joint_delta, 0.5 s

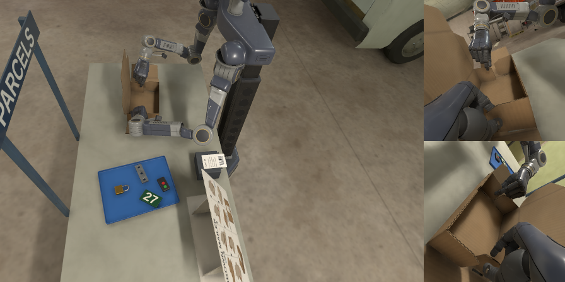R joints 43 19 -50 99 47 -84 -72, 454 -111 73, 26 -1 -97, 14 99 3, 5, tips 19 33 123, 15 63 125, 6 44 65, -10 42 58, -22 41 52. L joints 54 46 -80 68 105 -78 -74, 436 127 48, -22 -36 -90, -18 93 -33, 0, tips 16 -43 123, 17 -54 125, 6 -45 63, -10 -43 56, -22 -42 51. Torso joints 597. Base. Camera 408 1045 1117, -22 -55 -80, -97 18 15

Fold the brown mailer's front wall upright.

R495591515548576402549526t497481501i499516500m500499509r500497506l500498506 L493494498479499502489500t504467482i507535478m500501500r500500500l500500500 T499 B500500500
